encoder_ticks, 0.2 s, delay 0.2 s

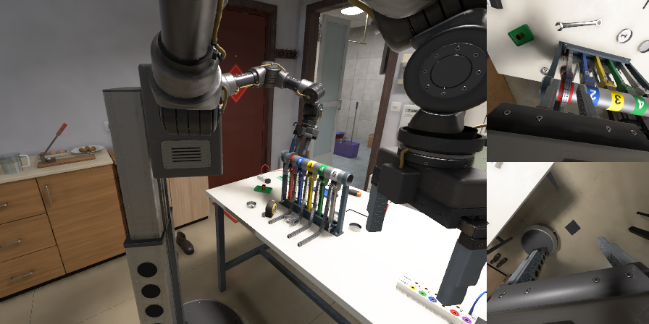R joints -4 128 -7 121 -60 26 127, 344 -532 420, 0 0 -100, 0 -100 0, 110. L joints 106 34 -125 83 -71 35 -16, 524 316 285, -29 -16 -94, 47 -88 0, 35. Torso joints 841. Base. Camera 115 -745 623, 12 94 -33, 99 -12 0
2003,3499,1967,3426,1371,2340,3495,110,3252,2438,631,2995,1239,2441,1872,35,841,0,0,2048

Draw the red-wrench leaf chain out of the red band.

2003,3498,1966,3426,1371,2340,3495,110,3124,2367,580,2815,1268,2538,1761,35,841,0,0,2048
